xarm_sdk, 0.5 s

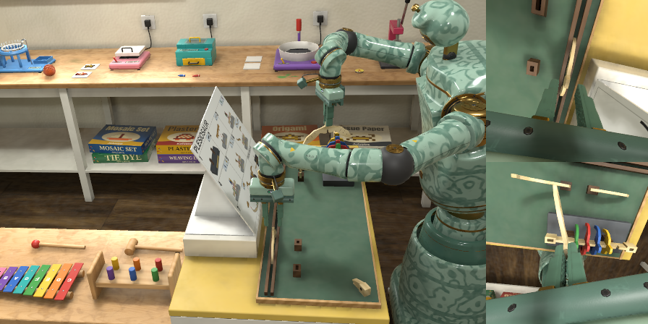R 466 27 216, 1 0 -100, 36 -93 0, 5. L 615 408 105, 0 0 -100, 100 0 0, 24. Base. Camera 516 1536 927, 13 -86 -49, -99 -12 -5
right.set_servo_cartesian([466.3, 26.7, 216.2, 179.8, -0.3, 21.3])
right.set_gripper_position(38)
left.set_servo_cartesian([614.7, 408.4, 104.9, -179.9, -0.2, 90.2])
left.set_gripper_position(188)
base.move(0.0, 0.0, 0.0)

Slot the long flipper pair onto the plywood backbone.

right.set_servo_cartesian([430.4, 24.8, 157.4, 180.0, -0.1, 2.2])
right.set_gripper_position(3)
left.set_servo_cartesian([614.8, 408.5, 104.8, -180.0, -0.2, 90.2])
base.move(0.1, 0.0, 0.0)
